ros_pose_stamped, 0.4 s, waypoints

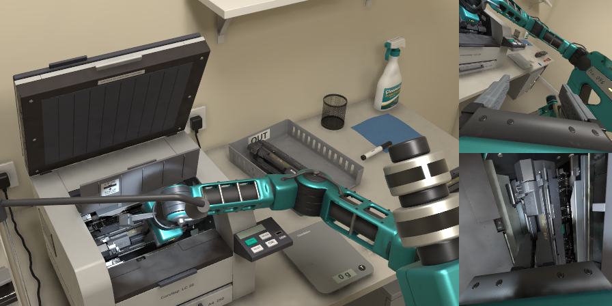R 658 -294 197, 48 -32 -82, 58 -58 57, 11. L 380 82 298, -28 -94 -21, -93 21 31, 94. Camera 216 625 1146, 22 -78 -58, -96 -27 0
right_pose: {position: {x: 0.6581, y: -0.2945, z: 0.1972}, orientation: {x: 0.874, y: 0.379, z: 0.162, w: 0.256}}
right_gripper: {position: 0.0110}
left_pose: {position: {x: 0.3798, y: 0.0819, z: 0.2976}, orientation: {x: 0.558, y: -0.541, z: 0.290, w: 0.559}}
left_gripper: {position: 0.0940}

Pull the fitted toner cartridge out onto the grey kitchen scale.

right_pose: {position: {x: 0.6116, y: -0.2485, z: 0.3332}, orientation: {x: 0.906, y: 0.383, z: 0.115, w: 0.142}}
right_gripper: {position: 0.0000}
left_pose: {position: {x: 0.3792, y: 0.0821, z: 0.2979}, orientation: {x: 0.557, y: -0.541, z: 0.290, w: 0.559}}
